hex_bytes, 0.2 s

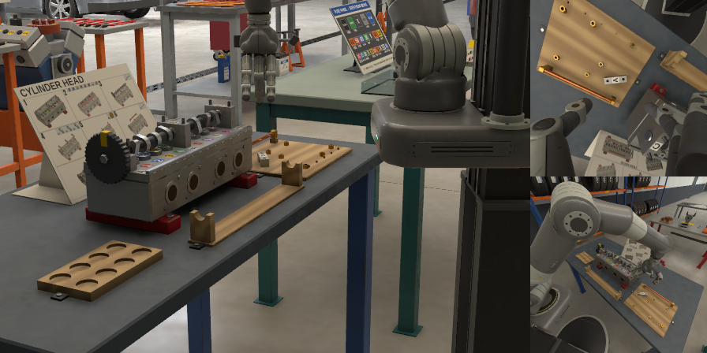R -19 412 2129, 0 100 -4, -2 -4 -100, 90, tips 0 -57 176, 30 121 160, 0 56 178, -30 125 157. Base. Camera 614, 0 29 96, 100 1 0

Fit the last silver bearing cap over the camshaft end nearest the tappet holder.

83E7B7A6E7F78116CB67E800800800800800800800800800800800800800800800
